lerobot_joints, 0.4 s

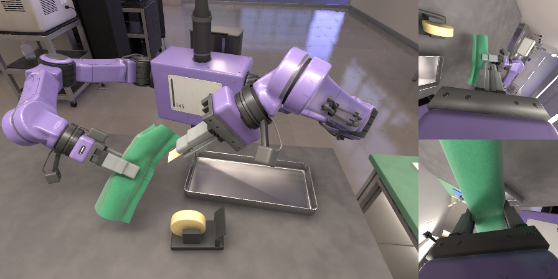R joints 110 32 79 78 131 87 44, 518 -4 156, -27 75 -60, -59 -62 -51, 61. L joints 108 54 107 89 101 90 43, 534 150 283, 24 -75 -62, 31 -54 78, 5. Torso joints 628. Base. Camera 817 289 566, -72 -24 -65, -33 94 1
{"right_j1.pos": 110.4, "right_j2.pos": 31.9, "right_j3.pos": 79.2, "right_j4.pos": 77.5, "right_j5.pos": 131.0, "right_j6.pos": 86.6, "right_j7.pos": 43.6, "right_grip.pos": 65, "left_j1.pos": 108.1, "left_j2.pos": 54.4, "left_j3.pos": 107.2, "left_j4.pos": 89.4, "left_j5.pos": 100.6, "left_j6.pos": 90.4, "left_j7.pos": 42.8, "left_grip.pos": 6, "t1.pos": 627.6, "forward.pos": 0.0, "left.pos": 0.0, "turn_left.pos": 0.0}

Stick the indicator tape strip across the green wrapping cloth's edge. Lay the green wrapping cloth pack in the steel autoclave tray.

{"right_j1.pos": 91.0, "right_j2.pos": 28.5, "right_j3.pos": 100.9, "right_j4.pos": 69.0, "right_j5.pos": 147.8, "right_j6.pos": 82.7, "right_j7.pos": 8.0, "right_grip.pos": 55, "left_j1.pos": 106.8, "left_j2.pos": 48.4, "left_j3.pos": 114.8, "left_j4.pos": 85.6, "left_j5.pos": 106.0, "left_j6.pos": 81.5, "left_j7.pos": 52.6, "left_grip.pos": 0, "t1.pos": 629.0, "forward.pos": 0.1, "left.pos": 0.0, "turn_left.pos": 0.0}
